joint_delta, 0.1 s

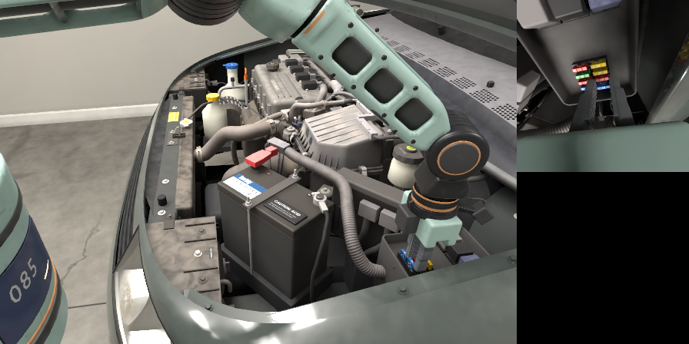R joints -16 81 -29 58 -141 -50 -16, 725 33 773, 0 0 -100, -2 -100 0, 18. Torso joints 225. Camera 414 -360 1240, 11 84 -53, 99 -15 -2

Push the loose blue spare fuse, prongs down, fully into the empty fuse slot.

R500501500498500499501515
